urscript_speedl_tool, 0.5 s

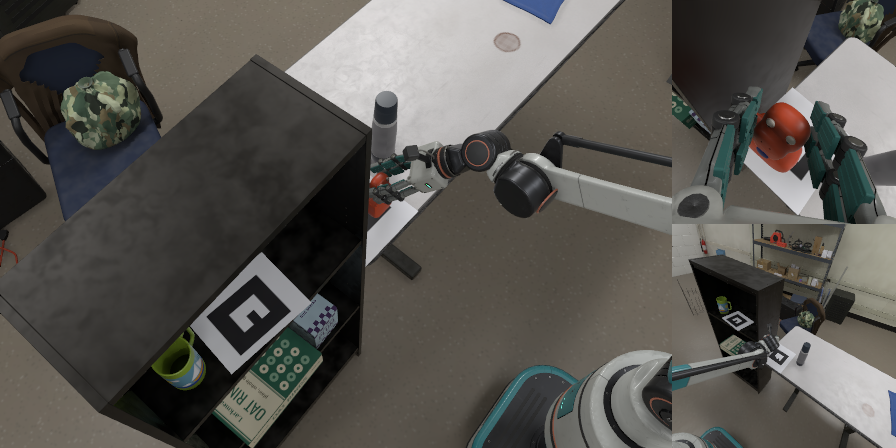R 69 1085 657, -74 66 14, 18 0 98, 50. Camera 2138, -2 89 46, 100 2 0

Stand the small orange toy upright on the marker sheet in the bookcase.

speedl(in_tool([-0.036, -0.188, -0.124, 0.10, 0.00, -0.10]), a=5)
rq_move(168)
